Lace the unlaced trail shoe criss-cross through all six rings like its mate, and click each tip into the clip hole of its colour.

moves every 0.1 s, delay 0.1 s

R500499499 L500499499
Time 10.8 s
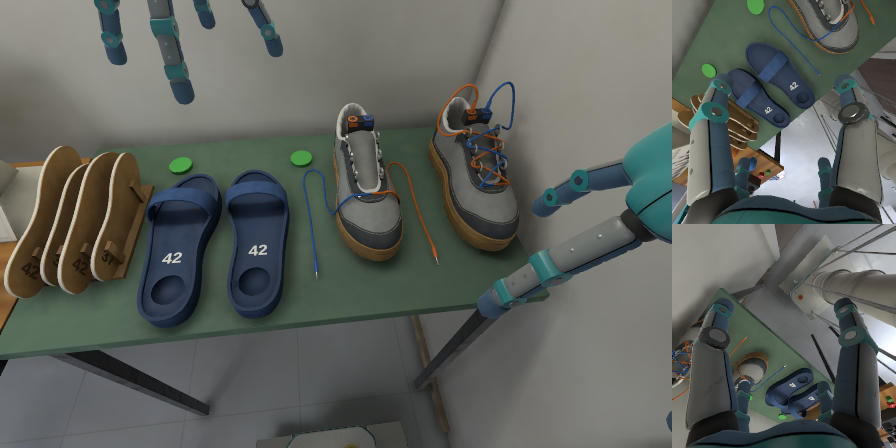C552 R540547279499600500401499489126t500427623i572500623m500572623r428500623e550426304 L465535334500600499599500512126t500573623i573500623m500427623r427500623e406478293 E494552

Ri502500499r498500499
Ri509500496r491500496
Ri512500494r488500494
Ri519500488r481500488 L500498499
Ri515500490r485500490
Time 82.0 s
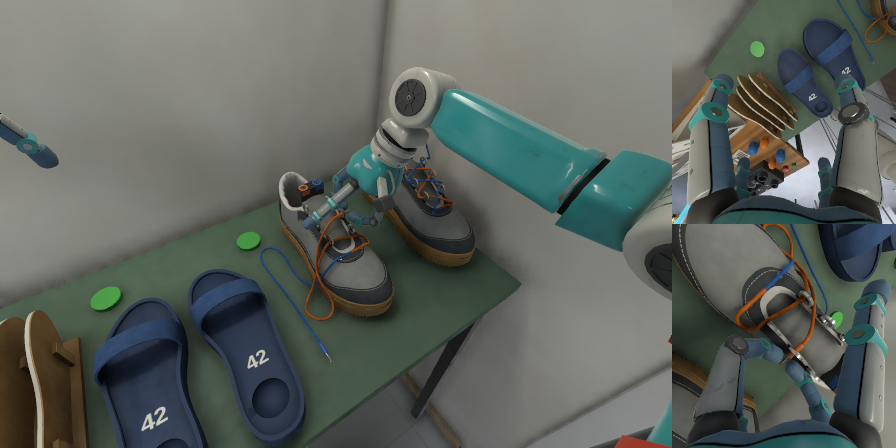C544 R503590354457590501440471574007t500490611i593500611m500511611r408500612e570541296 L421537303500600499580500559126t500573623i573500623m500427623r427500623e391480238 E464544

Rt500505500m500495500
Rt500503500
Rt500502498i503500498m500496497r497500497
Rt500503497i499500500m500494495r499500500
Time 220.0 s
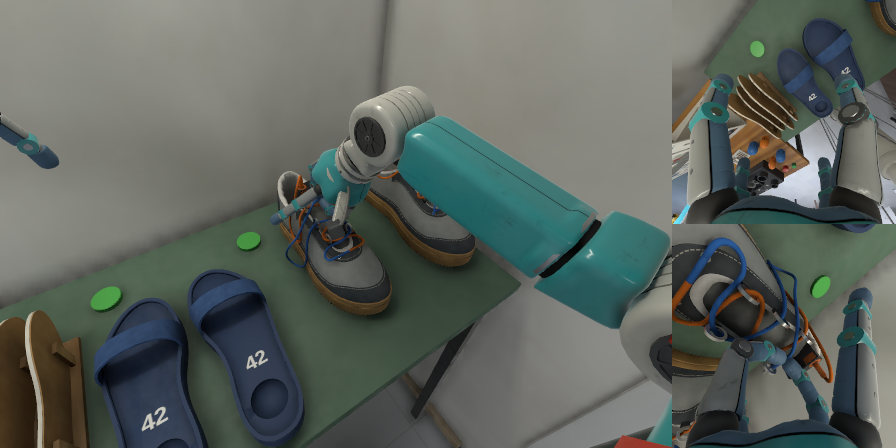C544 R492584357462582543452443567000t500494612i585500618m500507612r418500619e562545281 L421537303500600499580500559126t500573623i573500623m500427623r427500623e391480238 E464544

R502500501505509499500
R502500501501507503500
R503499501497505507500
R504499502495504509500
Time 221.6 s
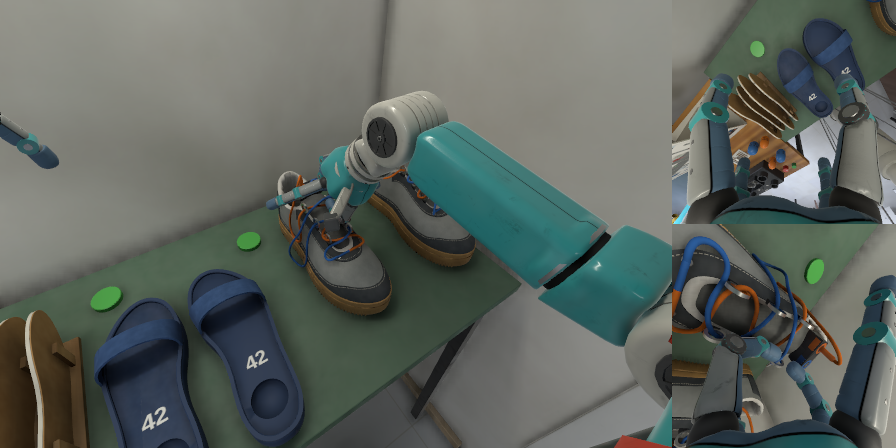C544 R495583358458580542469443577013t500487611i596500608m500513611r404500609e561546278 L421537303500600499580500559126t500573623i573500623m500427623r427500623e391480238 E464544

R514490510484491502500
R516496512483491503500
R515500512484491503500
R510500507490494502500
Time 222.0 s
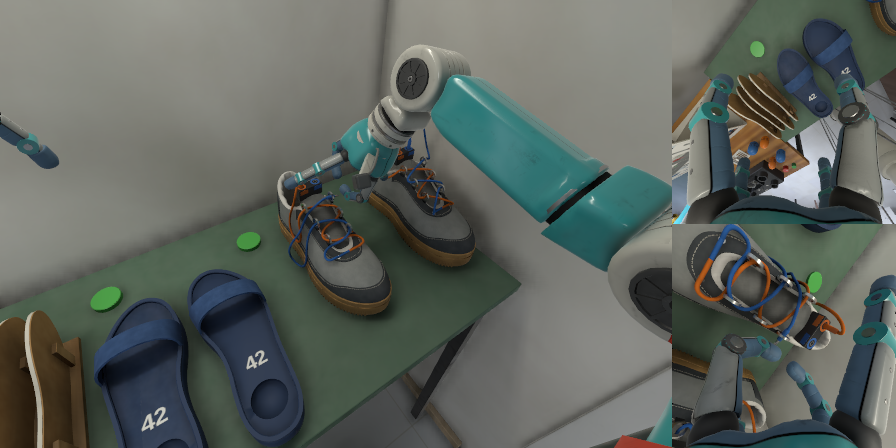C544 R501580362451586518461461583013t500487611i596500608m500513611r404500609e565543290 L421537303500600499580500559126t500573623i573500623m500427623r427500623e391480237 E464544

Rr501500501
Rr501500500
hold
Rr499500499
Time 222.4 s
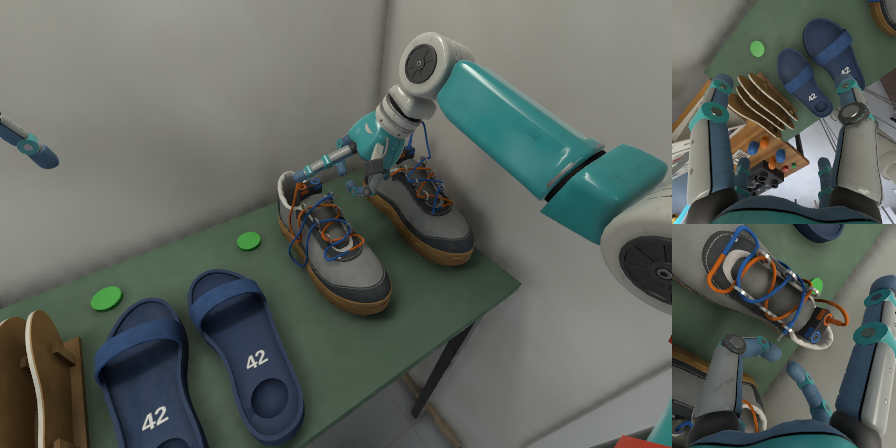C544 R502580363450586511458465584013t500487611i596500608m500513611r405500610e566541296 L421537303500600499580500559126t500573623i573500623m500427623r427500623e391480238 E464544

Rr499500499
Rr500500501
Rr499500499
hold
Rr499500499
R501502499499500500500
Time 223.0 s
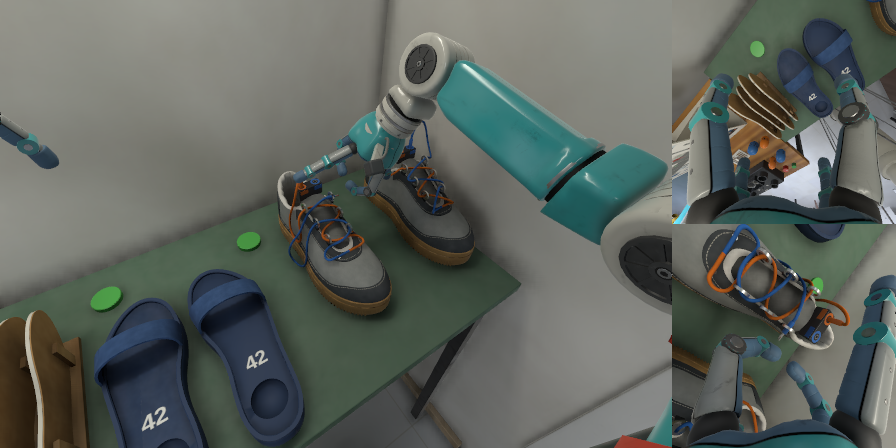C544 R502580363450586511458465584013t500487611i596500608m500513611r404500609e566541296 L421537303500600499580500559126t500573623i573500623m500427623r427500623e391480238 E464544

R499505498497495501500
R498508498494489502500
R498511499492486503500
R497515501492486503500r503500503
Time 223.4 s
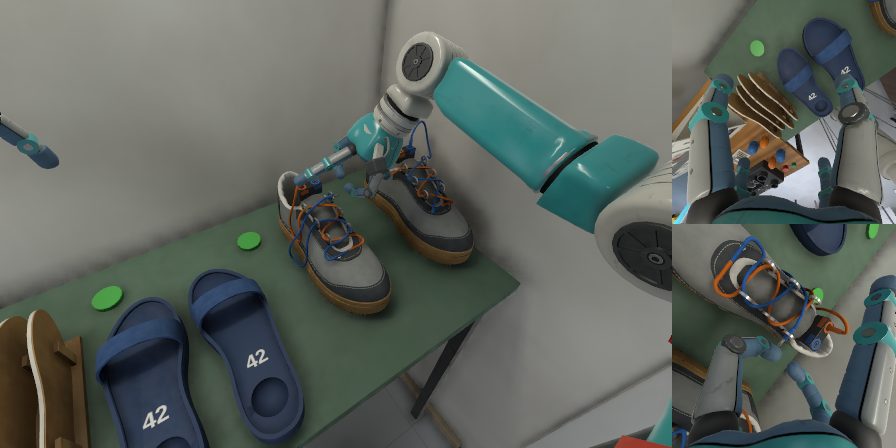C544 R501581363450586503451469581013t500487611i596500608m500513611r398500603e565540299 L421537303500600500580500559126t500573623i573500623m500427623r427500623e391480239 E464544

R495519502494490504500r508500508
R494521503r508500509
R500502504499500500500r510500511
Rr512500512
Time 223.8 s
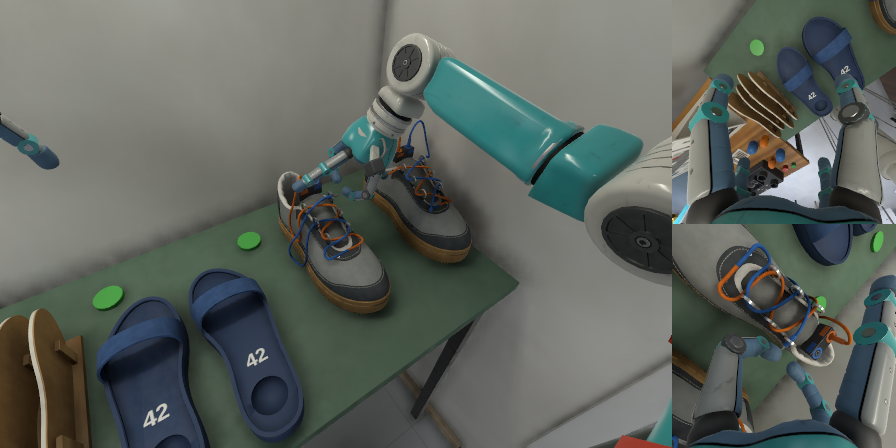C544 R500582362453588501447471580013t500487611i596500608m500513611r395500599e564539303 L421537303500600500580500559126t500573623i573500623m500427623r427500623e390480239 E464544

Rr511500510
Rr503500503
Rr498500499
hold
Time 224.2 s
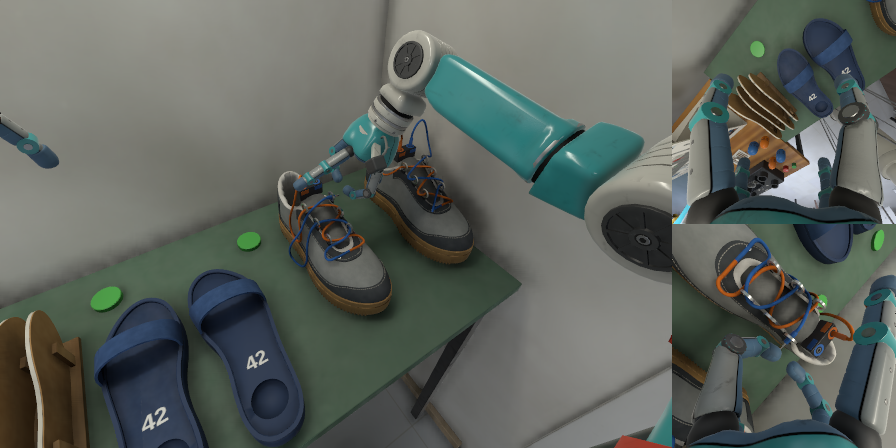C544 R500582362452588498446472580013t500487611i596500608m500513611r406500611e564539302 L421537303500600500580500559126t500573623i573500623m500427623r427500623e391480238 E464544

R498501499500499502500
R496502497500498503500
R497503495500497506500r499500499
R499504496500496508500
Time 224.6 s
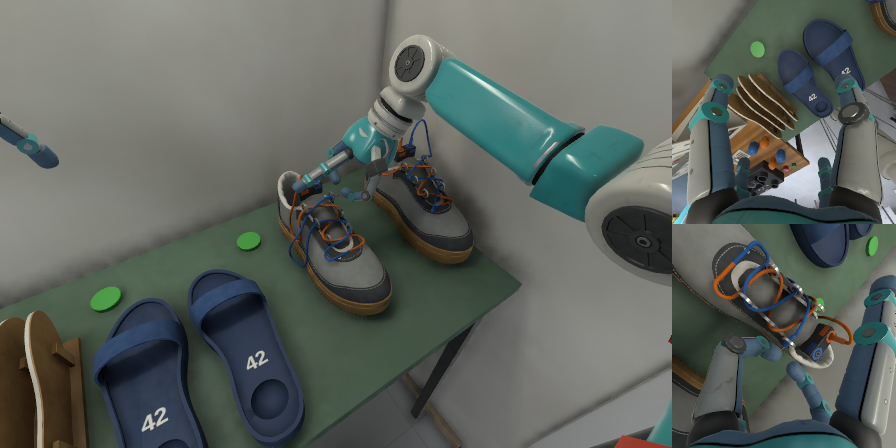C544 R499583361449586496445471578013t500487611i596500608m500513611r405500609e564539301 L421537303500600499580500559126t500573623i573500623m500427623r427500623e391480237 E464544

R501504498499497506500
hold
hold
hold
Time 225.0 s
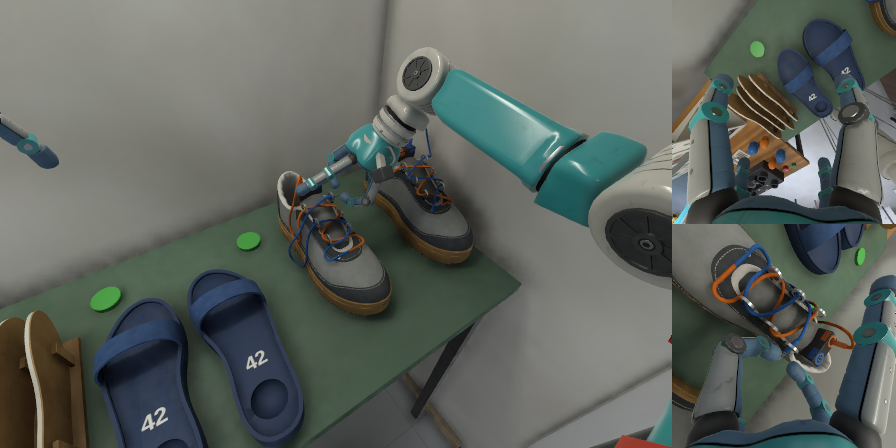C544 R499584360443582494445468577013t500487611i596500608m500513611r405500610e565539300 L421537303500600499580500559126t500573623i573500623m500427623r427500623e391480237 E464544

hold
hold
hold
R499502501500500498500
R499505502500501497500
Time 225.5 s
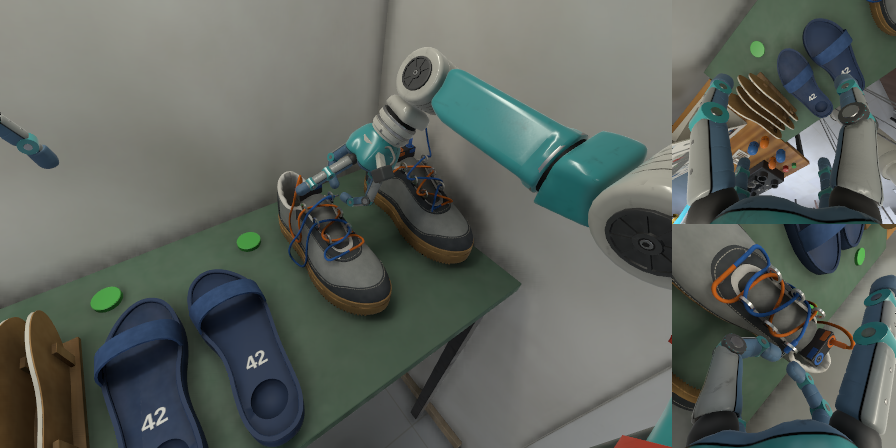C544 R499584360443582494445468577013t500487611i596500608m500513611r405500610e565539301 L421537303500600499580500559126t500573623i573500623m500427623r427500623e391480238 E464544

R498506502
R497505500500500499500
R498502499
hold
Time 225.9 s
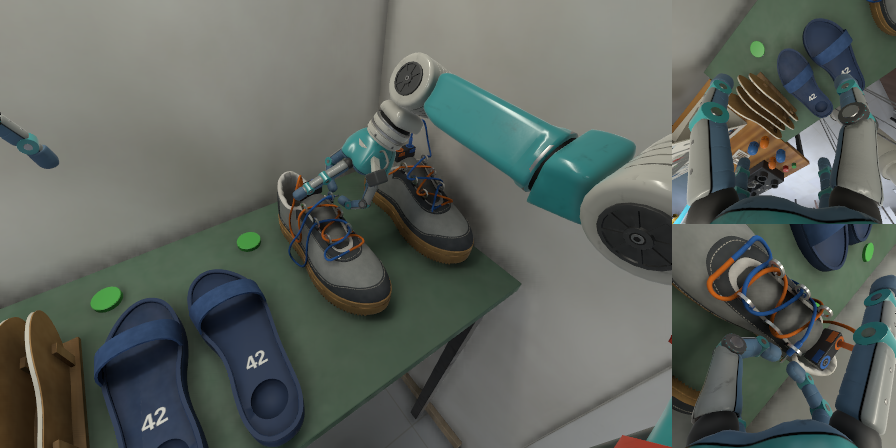C544 R498587361446584494444470577013t500487611i596500608m500513611r405500610e563538302 L421537303500600499580500559126t500573623i573500623m500427623r427500623e391480238 E464544

hold
Rt500505500m500495500
hold
Rt500505500m500495500
Rt500505500m500495500
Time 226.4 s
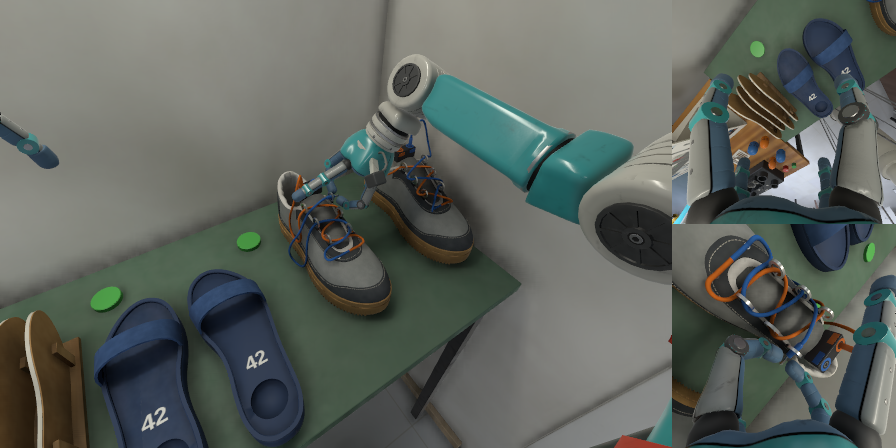C544 R498587361446584494444470577007t500490611i596500608m500510611r405500610e563538302 L421537303500600499580500559126t500573623i573500623m500427623r427500623e391480238 E464544

Rt500505500m500495500
Rt500503500
R501499500501502500500t500503498i498500501m500495497r500500499
R503500500504506501500t500504497i495500504m500494495r503500502
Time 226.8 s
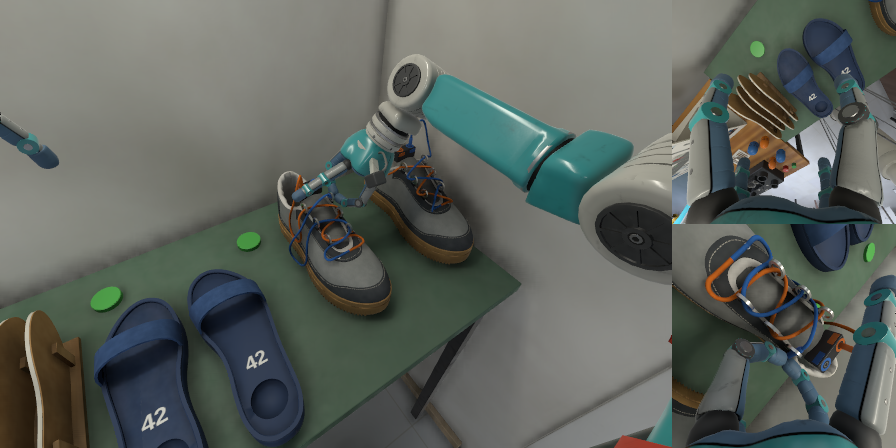C544 R498587361446584494444470577000t500495612i596500608m500506612r405500610e563539302 L421537303500600499580500559126t500573623i573500623m500427623r427500623e391480238 E464544

R504501500506509501500i495500504r505500504
R504501500506510501500t500505496i495500504m500493495r504500503
R503500500505507501500i495500504r502500502
Ri495500504
